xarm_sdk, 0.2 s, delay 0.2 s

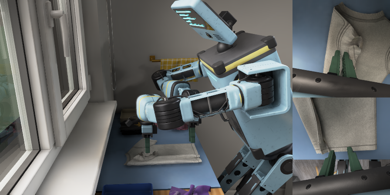R 242 -14 823, 0 30 -96, 1 -96 -30, 29. L 460 57 815, 1 17 -99, 0 -99 -17, 8. Base. Camera 474 1174 1416, -1 -95 -30, -100 2 -3
right.set_servo_cartesian([242.2, -14.4, 822.6, -162.8, -0.4, 0.3])
right.set_gripper_position(224)
left.set_servo_cartesian([460.1, 57.3, 815.2, -170.3, -0.4, -0.1])
left.set_gripper_position(60)
base.move(0.0, 0.0, 0.0)

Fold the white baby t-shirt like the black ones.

right.set_servo_cartesian([242.6, -38.0, 816.8, -169.4, -0.1, 0.3])
left.set_servo_cartesian([459.1, 72.4, 786.6, -172.0, -0.2, -0.1])
left.set_gripper_position(84)
